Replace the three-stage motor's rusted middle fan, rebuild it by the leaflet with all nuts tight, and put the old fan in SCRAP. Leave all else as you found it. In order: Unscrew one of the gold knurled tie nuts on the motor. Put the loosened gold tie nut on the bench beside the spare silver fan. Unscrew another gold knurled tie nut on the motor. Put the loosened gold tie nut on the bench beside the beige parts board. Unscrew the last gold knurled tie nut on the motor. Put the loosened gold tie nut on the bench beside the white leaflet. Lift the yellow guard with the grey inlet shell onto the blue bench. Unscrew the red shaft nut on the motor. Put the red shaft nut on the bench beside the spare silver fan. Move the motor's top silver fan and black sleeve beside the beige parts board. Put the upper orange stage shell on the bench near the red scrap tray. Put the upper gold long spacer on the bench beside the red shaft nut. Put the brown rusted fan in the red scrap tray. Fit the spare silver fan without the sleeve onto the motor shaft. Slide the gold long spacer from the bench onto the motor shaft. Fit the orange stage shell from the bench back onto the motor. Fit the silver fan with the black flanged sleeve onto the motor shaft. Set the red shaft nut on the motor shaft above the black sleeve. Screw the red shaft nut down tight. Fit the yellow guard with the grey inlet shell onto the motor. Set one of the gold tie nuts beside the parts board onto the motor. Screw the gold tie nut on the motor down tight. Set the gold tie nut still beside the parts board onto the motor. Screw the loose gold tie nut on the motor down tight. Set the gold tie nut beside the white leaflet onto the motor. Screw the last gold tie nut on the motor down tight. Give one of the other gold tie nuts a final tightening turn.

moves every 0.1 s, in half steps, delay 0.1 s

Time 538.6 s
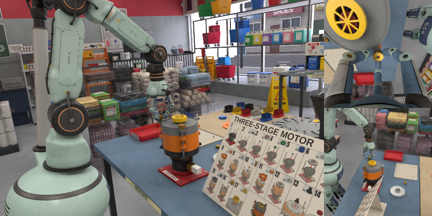C514 R494569512500600500401500513028t500478647i518511646m481511646e432458474

R500500500500618500500i502501500
R500500500500618500500m500500501
R500500500498620501500
R500500500498618501500
R500500500500618500500
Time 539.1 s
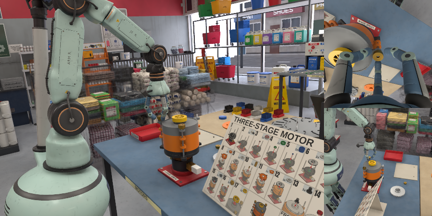C514 R494569512500600500467500595033t500475647i521512646m479512647e432458474

R500500500500618500500
R500500500500620500500
R500500500500618500500
R500500500500618500500
R500500500500616500500
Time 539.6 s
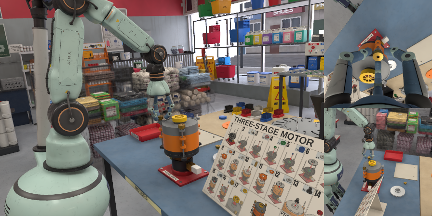C514 R494569512500600500570500571033t500475647i521512646m479512647e431458474

R500500500500620500500
R500500500500618500500
R500500500500616500500
R500500500500616500500
R500500500500620500500
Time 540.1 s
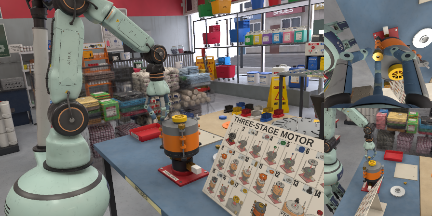C514 R494569512500600500595500469033t500475647i521512646m479512647e432458474

R500500500500620500500
R500500500500618500500
R500500500500618500500
R500500500500620500500
R500500500500616500500t500505500i496498500m505497500
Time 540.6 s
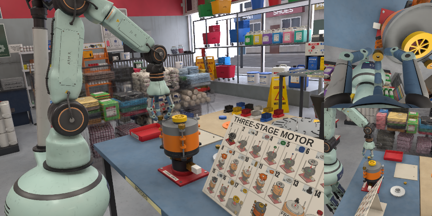C514 R494569512500600500513500401033t500475647i521512646m479512647e432458474

R500500500500600500500
R500500500500576500500t500505500
R500500500500544500500t500505500i496498500m505497500
Rt500505500i496498501m501499500
Rt500500499i496498500
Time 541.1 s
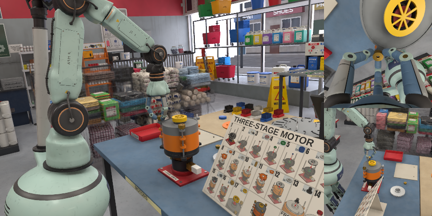C514 R494569512500600500446500416023t500481647i517510647m483510647e431458474

Rt500505498i496497498m506496497
R500500500500496500500t500510495i489493493m514492493
R500500500500470500500t500513494i487492492m517490491
R500500500500440500500
R500500500500410500500m515491492
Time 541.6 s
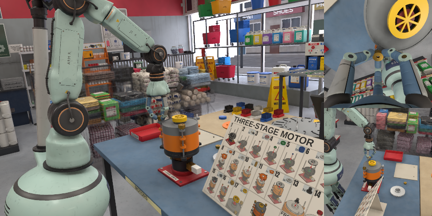C514 R494569512500600500461500408020t500482646i515509646m484509647e432458474

R500498500500392500500
R500498500500382500500i487491492m516491491
R500500500500382500500t500514494i485490491m518490490
R500500500500380500500t500515493i483489490m520489488
R500498500500380500500t500516492i482489489m521488487
